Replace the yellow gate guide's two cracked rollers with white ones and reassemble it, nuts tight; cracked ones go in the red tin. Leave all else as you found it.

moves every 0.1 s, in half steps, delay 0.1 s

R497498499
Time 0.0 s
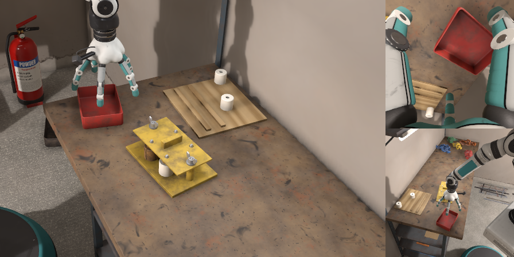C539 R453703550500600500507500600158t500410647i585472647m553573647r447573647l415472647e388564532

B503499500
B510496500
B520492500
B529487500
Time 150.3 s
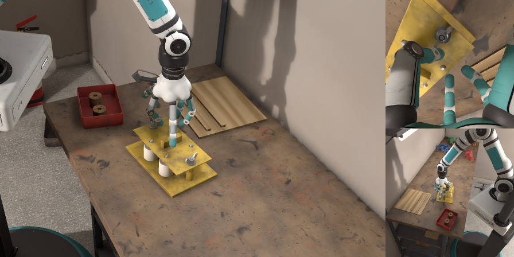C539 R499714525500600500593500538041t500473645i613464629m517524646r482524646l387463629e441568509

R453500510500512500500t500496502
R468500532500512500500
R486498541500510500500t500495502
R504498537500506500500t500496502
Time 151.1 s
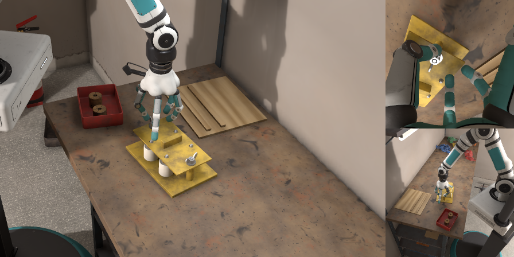C539 R492714531500600500596500527047t500465649i613464629m517524646r482524646l387463629e438566512

R483502470
R480508467t500504499
R482514477t500501500
R487510487
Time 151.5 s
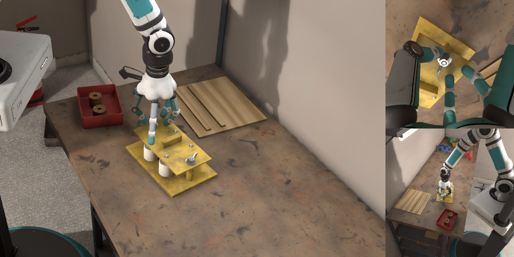C539 R489715527500600500596500527043t500470647i613464629m517524646r482524646l387463629e437566510

hold
hold
Rt500501500
Rt500504500m498497500r502497500
Rt500505500m497496500r503496500
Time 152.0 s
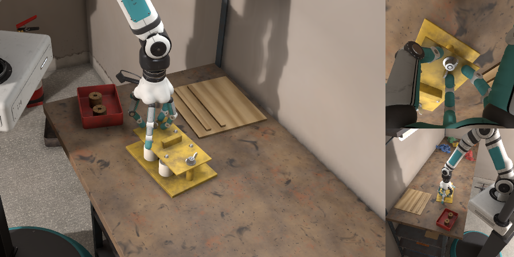C539 R488716525500600500596500527043t500471647i613464629m517524646r482524646l387463629e438566510

Rt500505500
Rt500505500m497496500r503496500
Rt500505500m497496500r503496500
Rt500505500m497496500r503496500
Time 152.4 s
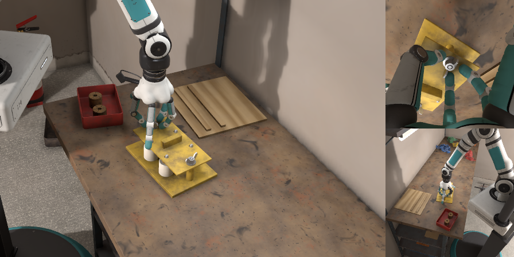C539 R488716525500600500596500527031t500478647i613464629m514519647r486519647l387463629e438566510

Rt500505500m497496500r503496500
Rt500506500m497496500r503496500
Rt500506500m497496500r503496500
Rt500506500m497496500r503496500
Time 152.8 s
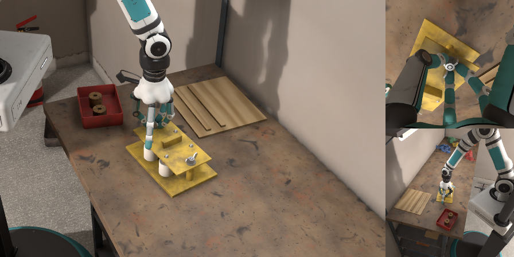C539 R488716525500600500596500527019t500484647i613464629m511515647r489515647l387463629e438566510

Rt500502500m497496500r503495500
Rt500503499m499499499r501498499
Rt500516490i497501503m492489492r508489492l502501502
Rt500528479i495501504m486480483r514480483l505501504
Rt500534471i494502505m482475477r517475477l507502506
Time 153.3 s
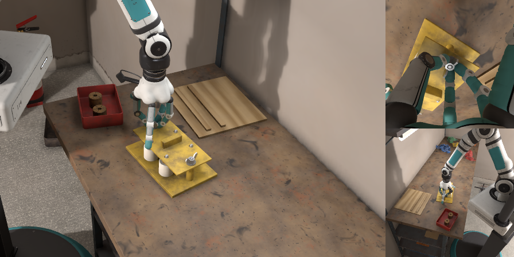C539 R488716525500600500596500527013t500487647i611464630m509512647r492512647l388464630e438566510

Rt500532473i494502505l506502505
Ri494502505l506502505
Ri494502505l506502505
Rt500531475i494502504l506502504
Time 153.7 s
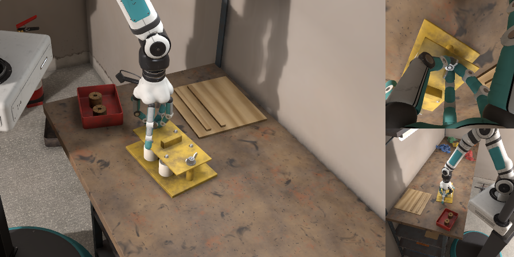C539 R488716525500600500596500527012t500489646i605466636m508512647r491512647l395466636e438566510

Ri494502504m483474477l505502504
Ri493502504
R499498498500522500500i493502504l503501502
R499498498500556500500i493502504l500500499
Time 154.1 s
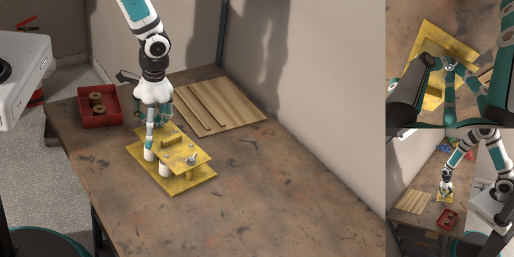C539 R488716525500600500596500527012t500489646i598468641m508512647r491512647l400468640e438566510

R499498498501574502500i494502503m482475477l499500499
R499498498501576502500m480476477r514474478l502500501
R499498498500572500500m478478477r512473479l505502503
R499498498500564500500t500532474m478479478r512473479
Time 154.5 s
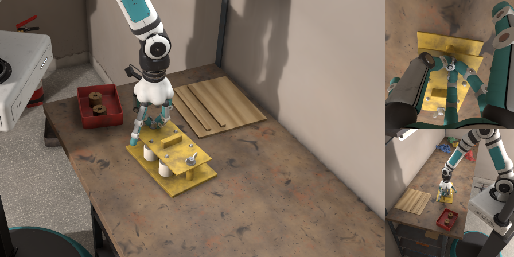C539 R488716525500600500598500480012t500489646i590471645m513509646r497515646l402468641e438566510

R499498498500554500500
R501498497500548500500t500531474l503501501
R502496499500544500500
R501496497500540500500l503500501
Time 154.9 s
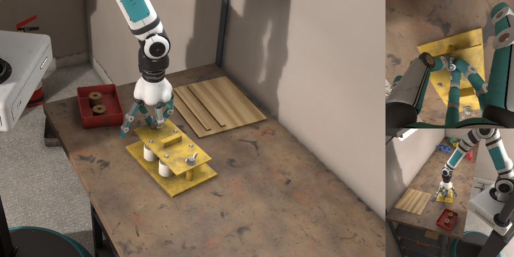C539 R487716525500600500581500442014t500490645i590471645m516506646r502517645l407470644e438566510

R501498496498538501500r502475484l503501501
R501498496500538500500t500529476m482493488r500478487
R501498496500542500500
R500498494500548500500
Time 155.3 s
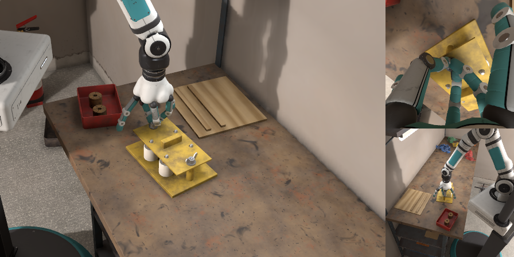C539 R488716526500600500562500421007t500491645i590471645m510496639r508512639l411471645e438566510

R500498494500538500500
hold
R500498494500506500500
hold
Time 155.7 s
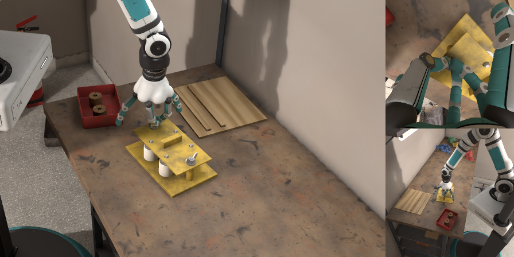C539 R488716526500600500541500409008t500490645i590471645m511496639r509511639l411471645e438566510

hold
R499498498500500500500
hold
Rt500530475m480493487r499477487
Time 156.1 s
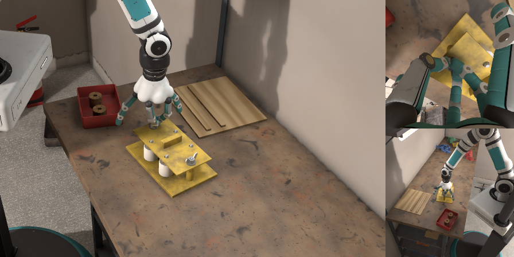C539 R488716526499600499540500409008t500491645i590471645m511496640r509512639l411471645e438566510

R499498496
hold
R497498499500500500500
hold
Rm481493487r498477487
Rm482493487r497477487
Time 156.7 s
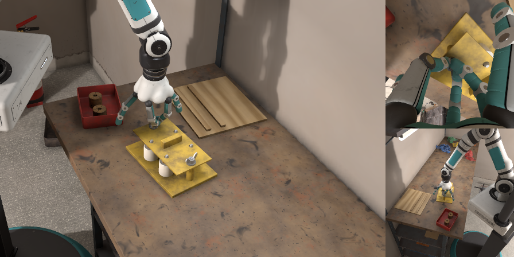C539 R488716526500600499541499409008t500491645i590471645m511497640r509512640l411471645e438566511

R499498496502490499500t500528477m485492488r499479488l499499500
R500498494502454499500t500513488i508498496m492502495r492489495l491497496
R502500493502420499500t500487499i516495490m506520504r479507504l484495491
R500500494500408500500t500479501i517494489m511527506r472518506l480494486
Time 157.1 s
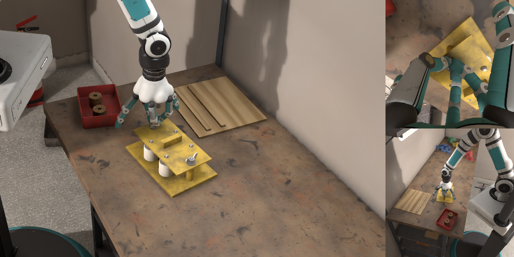C539 R488716526500600500560499420008t500490644i594470643m511498639r506512639l406469643e437566510

R496498493501410502500t500472503i512496491m514527508r472521508l485495488
R497498497501420502500i509497493m510520504r480516504l491497492
R499494496500438500500t500491501i506498495m504511502r492506502
R495480491t500499500r498501500
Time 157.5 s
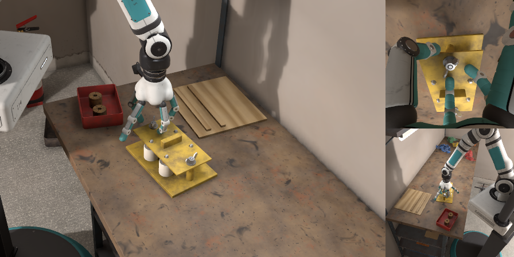C539 R488716525500600500595500470060t500462647i610464631m523527646r476531647l389464630e438566510

R490462478500502500500
R484446453500528500500i501500499r501499500
R476438430500546500500m499501500
R471434415500562500500r501500500
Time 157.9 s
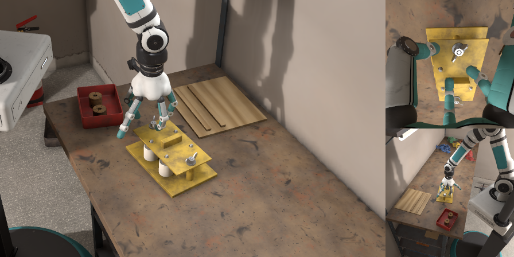C539 R486707518500600500594500465061t500462647i612463630m523530647r476531647l388464629e432561506

R469434409500572500500r501500500
R469436409500574500500
R471440413498568501500
R474448422498554501500
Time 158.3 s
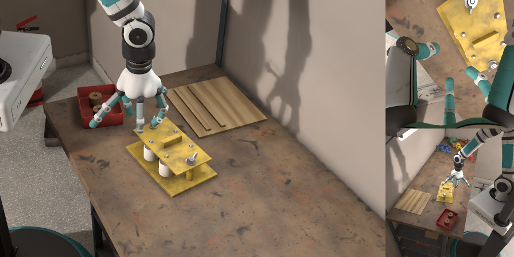C539 R480694500501600501564500423061t500462647i613463629m522531647r477531647l388464629e416554497

R476458436498540501500
R484468453499526503500
R489478468499516503500
R494490483
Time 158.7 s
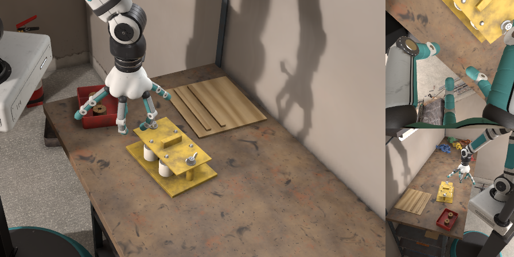C539 R476685487500600500541500409061t500462647i613463629m522531647r477531647l388464629e404551494

R497496492
hold
hold
hold
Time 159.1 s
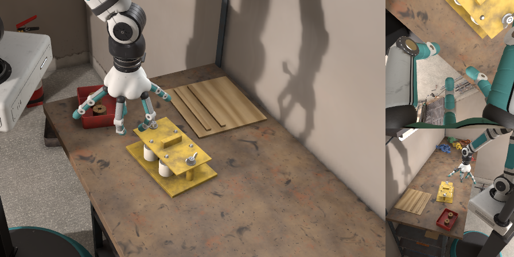C539 R475685486500600500540500408061t500462647i613463629m522531647r477531647l388464629e403551494

hold
hold
hold
hold
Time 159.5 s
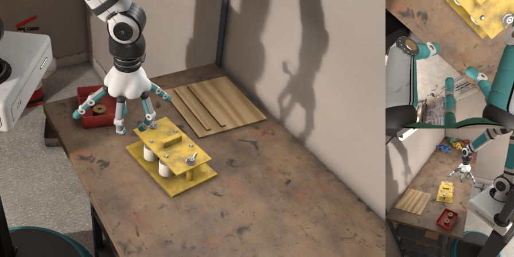C539 R475685486500600500540500408061t500462647i613463629m522531647r477531647l388464629e403551494

hold
hold
hold
hold
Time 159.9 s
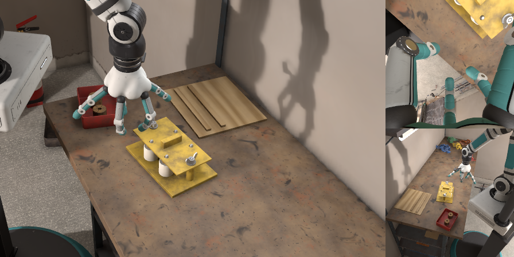C539 R475685486500600500540500408061t500462647i613463629m522531647r477531647l388464629e403551494

done
